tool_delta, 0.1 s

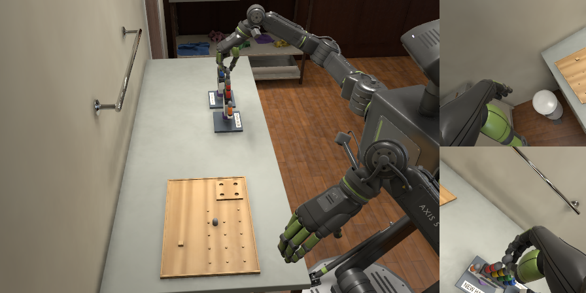R 23 670 1361, 0 100 1, -99 0 -12, 5, tips 13 36 123, 24 60 126, 6 52 124, -10 43 56, -22 42 51. L 173 612 491, 0 100 0, 96 0 28, 96, tips 15 12 123, 21 -106 124, 4 -106 125, -13 -107 122, -28 -104 102. Base. Camera 949, -1 61 79, 100 1 0

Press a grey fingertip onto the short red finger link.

R456495513500499502495t506517494i497483493m500500500r500500500l500500500 L499500501 B500500500
